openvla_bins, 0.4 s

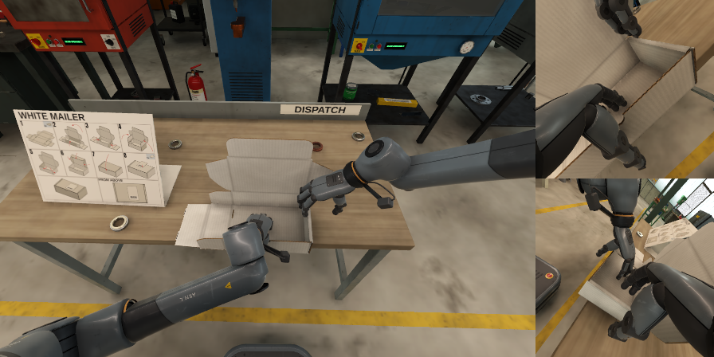R 145 87 643, 1 63 78, -100 -4 5, 66, tips 16 6 124, 27 88 125, 6 88 124, -16 88 121. L -15 185 685, -1 67 74, -20 73 -66, 92, tips 17 7 124, 28 -100 125, 6 -103 125, -17 -100 121. Base. Head 0 50. Camera 1465, 0 -64 -77

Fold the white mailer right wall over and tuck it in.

135 140 118 128 128 128 177 128 128 128 128 128 128 128 128 128 128 128 128 135 140 118 128 128 128 233 128 128 128 128 128 128 128 129 127 128 128 128 128 128 128 128 128
